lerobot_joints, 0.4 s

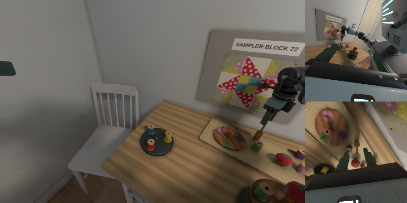R joints 118 68 -92 61 -89 91 -24, 515 -616 944, 0 0 -100, 29 -96 0, 44. L joints 80 45 -7 119 -49 70 -12, 374 164 1277, -5 -100 -7, -99 4 12, 110. Torso joints 412. Base. Camera 197 -19 1337, 81 -18 -55, -22 -98 0
{"right_j1.pos": 118.3, "right_j2.pos": 68.0, "right_j3.pos": -91.8, "right_j4.pos": 61.2, "right_j5.pos": -89.5, "right_j6.pos": 90.7, "right_j7.pos": -23.7, "right_grip.pos": 40, "left_j1.pos": 80.2, "left_j2.pos": 44.6, "left_j3.pos": -7.1, "left_j4.pos": 119.5, "left_j5.pos": -49.4, "left_j6.pos": 69.9, "left_j7.pos": -11.9, "left_grip.pos": 100, "t1.pos": 411.9, "forward.pos": 0.0, "left.pos": 0.0, "turn_left.pos": 0.0}

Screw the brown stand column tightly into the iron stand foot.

{"right_j1.pos": 111.2, "right_j2.pos": 67.4, "right_j3.pos": -92.3, "right_j4.pos": 60.0, "right_j5.pos": -88.3, "right_j6.pos": 83.2, "right_j7.pos": -24.4, "right_grip.pos": 40, "left_j1.pos": 80.1, "left_j2.pos": 44.6, "left_j3.pos": -7.0, "left_j4.pos": 119.5, "left_j5.pos": -49.4, "left_j6.pos": 69.9, "left_j7.pos": -11.9, "left_grip.pos": 100, "t1.pos": 411.8, "forward.pos": 0.0, "left.pos": 0.2, "turn_left.pos": 0.0}
